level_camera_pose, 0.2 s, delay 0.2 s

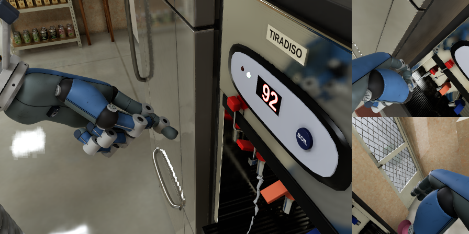R -210 303 22, 60 60 53, 61 8 -79, 154, tips 26 -17 196, 37 167 199, 7 168 200, -22 168 194. L -78 371 395, 68 52 -52, -33 -42 -84, 0, tips 56 -124 151, 51 -176 194, 9 -65 104, -18 -60 95. Camera 1497, -2 60 80, 100 4 0
R448576255560560553561508421154t500500500i500500500m500500500r500500500 L480593349568552448467458416000t500500500i500500500m500500500r500500500

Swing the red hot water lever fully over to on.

R448576256560560553561508421154 L478592349566554449468458415000t500500501
